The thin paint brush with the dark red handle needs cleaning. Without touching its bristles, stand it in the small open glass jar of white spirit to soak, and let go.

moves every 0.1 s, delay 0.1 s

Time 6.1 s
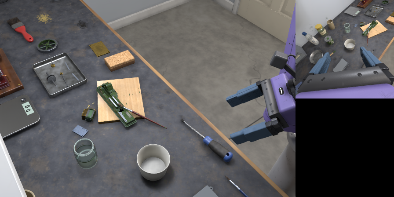C548 R547623345424565506511504599094e598575408

hold
R497503505500501500500
R492507513500502499490
R486512522500503499500
R481517529500504499479
R478522533500505498500
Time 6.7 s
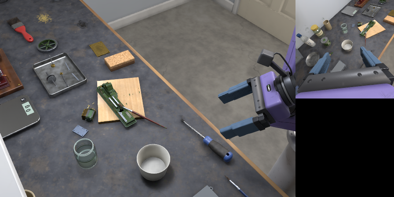C548 R542627352425566509515504599088e603576410

R477526536500506498489e527489489
R476529537500506498500e516484481
R476532536500506498490e503485476
R476533534500506498500e490488475
R477534533500505498489e479491476
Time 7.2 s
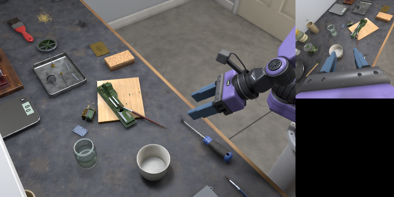C548 R529643372429569517526503597053e613570403

R477536531501505499500
R478538529500505499490
R478540527500505498500e459509485
R478542525500506498500
R480539519500505499500
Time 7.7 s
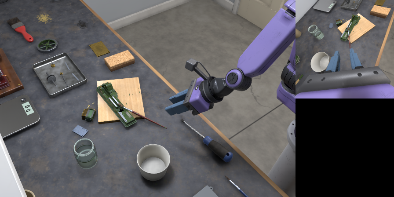C548 R517663388434571524536501593032e596569392

R484532514500504499500
R488523509500503499500e470511493
R492515504500502500500
R495509501500501500500
hold
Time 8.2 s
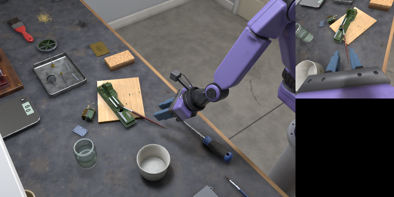C548 R510677394437572528541500591032e578577388

R499501500
hold
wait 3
R496506502
R492512505
R490516507
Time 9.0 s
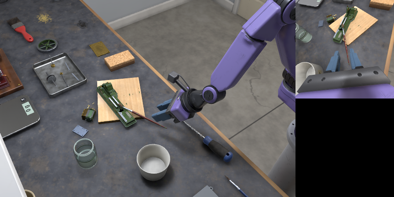C548 R509680395437572528541500591032e576578388

R489518507e478513499
R488519506501500501500
R487519506
R489516505
R492512504
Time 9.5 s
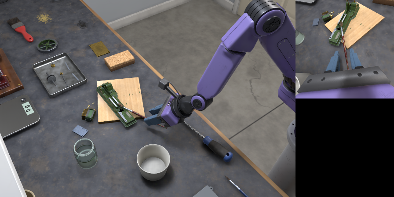C548 R502690399436572529541500591032e565586388

R494509503
R496506502
R498502501
hold
hold
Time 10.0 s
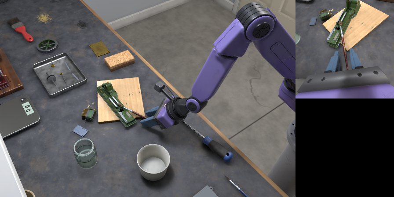C548 R500693400436571529541500591032e561590388

R500500500500500500468
hold
hold
hold
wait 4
R500494499
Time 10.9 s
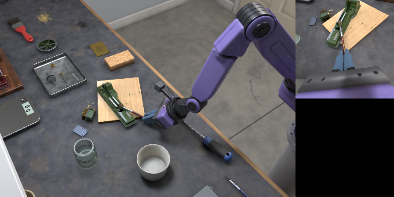C548 R500693400436571529542500591005e561590388

R500486499499500500500
R499478499497502501500
R497472498494505502500
R495468495490509504500
R494467493486513506500
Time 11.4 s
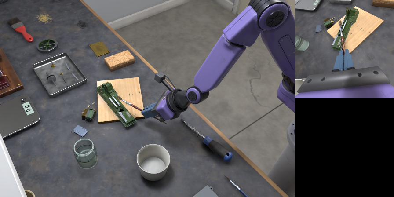C548 R499682399436572528546507588005e567583390

R492469492484515507500
R490471491482516507500
R489473489482516507500
R488474488482516507500
R487475487482517507500
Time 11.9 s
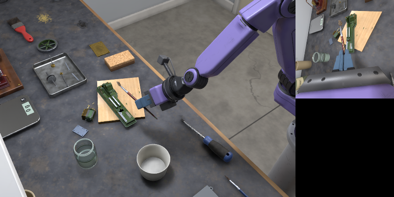C548 R494666394434572523566540564005e575576390

R486477487481517506500
R485478485481516506500
R484479484482516506500
R483481483482516506500
R482482483481516505500
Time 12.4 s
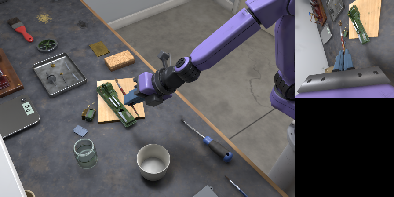C548 R486653386432571519573564523005e577573387

R481483482481516505500
R481485481481516505500
R481487480481516505500
R480489480481516504500
R479490479480516504500
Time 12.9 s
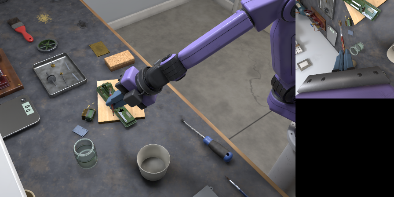C548 R475645375431571514567570476005e573573383

R479492479480516504500
R479494479481516504500
R478495479481516503500
R478497478480516503500
R479500479481515503500
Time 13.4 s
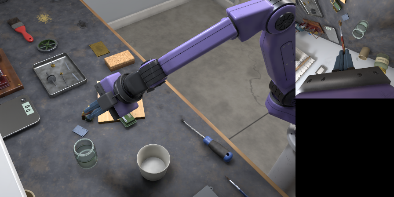C548 R463641364430571510548557433005e565577377

R480502480483514503500
R481504481485512502500
R483507483489509501500
R486509486493505501500
R490508490496503501500
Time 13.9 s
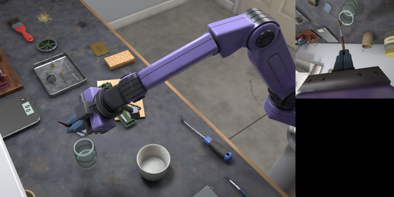C548 R453644353429570506528536411005e555582370

R493506495498502500500
R497503497
hold
hold
R500507500500500501500
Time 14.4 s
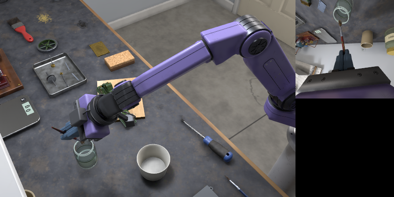C548 R450646351429570506526534410005e552585368

R500516500499500502500
R501524502
R502527504
R502529506
R502529505
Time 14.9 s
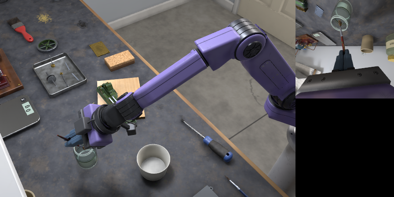C548 R451657353428569505525534409005e550587368

R502525505
R502520505
R502515504
R502511503
R501507502
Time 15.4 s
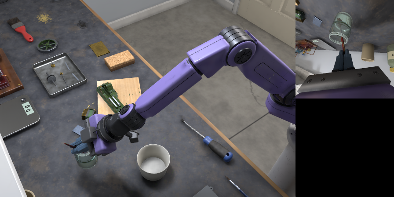C548 R452669355428569505525534409005e547592370

R500505501
hold
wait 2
R500500501500500500525
hold
R500500500
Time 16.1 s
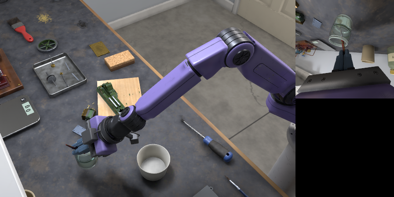C548 R452670355428569505525534409005e546594370

hold
hold
hold
hold
hold
hold
